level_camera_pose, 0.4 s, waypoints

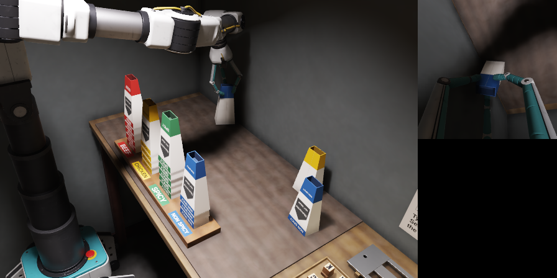R 94 660 1275, 21 97 14, -91 14 39, 35, tips 0 -24 199, 20 10 199, -23 12 200. Base. Camera 1616, 2 58 82, 100 -3 0
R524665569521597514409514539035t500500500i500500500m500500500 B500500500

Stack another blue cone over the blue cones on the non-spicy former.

R524657564521597514409514539018t500504499i494497499m508496498
